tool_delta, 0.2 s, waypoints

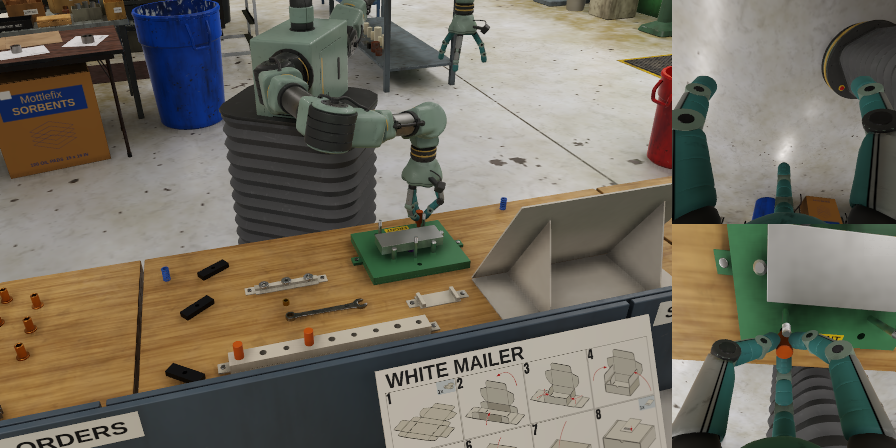R 183 726 1241, -1 100 0, -98 -1 19, 13, tips 0 -13 146, 12 8 146, -13 8 146. L 394 553 1938, 0 100 0, -35 0 -94, 142, tips 0 82 147, 71 -41 147, -71 -41 147. Base. Camera 788, -2 52 86, 100 3 0

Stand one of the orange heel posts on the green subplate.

R500500508500500500488t500510495i486493492m514493492 L500500500500500500500 B500500500
